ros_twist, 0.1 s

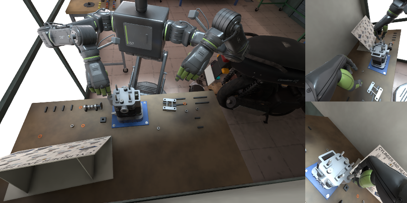R 510 -9 1015, 1 -1 -100, 82 58 0, 0, tips 12 37 125, 19 54 126, 6 45 70, -10 42 62, -21 40 56. L 404 273 1089, -8 -24 -97, -94 34 -1, 17, tips 15 -24 125, 15 -69 125, 6 -43 75, -10 -40 66, -21 -39 60. Base. Camera 822 247 1498, -54 -10 -83, -24 97 3

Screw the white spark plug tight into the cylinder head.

right_twist: {linear: {x: 0.000, y: 0.000, z: 0.000}, angular: {x: 0.00, y: 0.00, z: 0.00}}
right_gripper: {position: 0.000}
right_thumb: {thumb_x: -0.033, thumb_y: -0.096, thumb_z: 0.032}
right_index: {index_x: -0.017, index_y: 0.089, index_z: 0.033}
right_middle: {middle_x: 0.000, middle_y: 0.000, middle_z: 0.000}
right_ring: {ring_x: 0.000, ring_y: 0.000, ring_z: 0.000}
right_little: {little_x: 0.000, little_y: 0.000, little_z: 0.000}
left_twist: {linear: {x: 0.000, y: 0.000, z: 0.000}, angular: {x: 0.00, y: 0.00, z: 0.00}}
left_gripper: {position: 0.017}
left_thumb: {thumb_x: 0.000, thumb_y: 0.000, thumb_z: 0.000}
left_index: {index_x: 0.000, index_y: 0.000, index_z: 0.000}
left_middle: {middle_x: 0.000, middle_y: 0.000, middle_z: 0.000}
left_ring: {ring_x: 0.000, ring_y: 0.000, ring_z: 0.000}
left_little: {little_x: 0.000, little_y: 0.000, little_z: 0.000}
cmd_vel: {linear: {x: 0.000, y: 0.000}, angular: {z: 0.00}}
